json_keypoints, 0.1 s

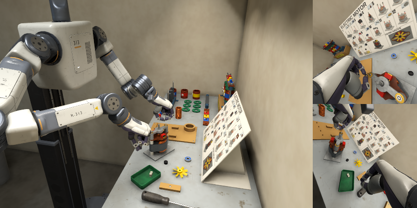R 442 -202 178, -2 -1 -100, 86 50 -2, 0, tips 13 38 123, 19 48 125, 7 44 68, -10 41 61, -21 40 55. L 480 68 157, -3 6 -100, -89 -46 0, 0, tips 18 -35 106, 19 -56 107, 6 -44 66, -10 -42 59, -22 -41 53. Base. Camera 668 -846 644, -22 89 -39, 97 24 -1
{"right": {"points": [444.1, -200.5, 297.7, 433.2, -207.0, 178.0, 450.4, -196.9, 177.5], "thumb": [12.6, 38.2, 123.1], "index": [19.2, 48.1, 124.7], "middle": [6.5, 43.7, 68.4], "ring": [-9.9, 41.0, 60.5], "little": [-21.1, 39.7, 54.7]}, "left": {"points": [484.1, 60.9, 276.6, 471.6, 63.4, 156.9, 489.3, 72.7, 156.9], "thumb": [17.9, -35.2, 106.1], "index": [19.2, -55.7, 107.1], "middle": [6.2, -43.9, 65.7], "ring": [-9.9, -42.2, 59.1], "little": [-21.9, -40.6, 53.3]}, "base": [0.0, 0.0, 0.000]}

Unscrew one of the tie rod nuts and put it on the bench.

{"right": {"points": [443.6, -200.4, 298.0, 432.7, -206.9, 178.2, 449.9, -196.8, 177.8], "thumb": [14.4, 41.8, 122.1], "index": [19.2, 51.0, 124.7], "middle": [6.5, 43.7, 68.3], "ring": [-10.1, 41.3, 61.0], "little": [-20.6, 39.7, 54.5]}, "left": {"points": [453.6, 61.2, 282.9, 441.1, 64.0, 163.1, 459.1, 72.9, 163.2], "thumb": [18.0, -37.4, 105.0], "index": [19.6, -53.1, 105.7], "middle": [6.2, -44.0, 65.5], "ring": [-10.0, -42.2, 59.2], "little": [-21.7, -40.6, 53.3]}}
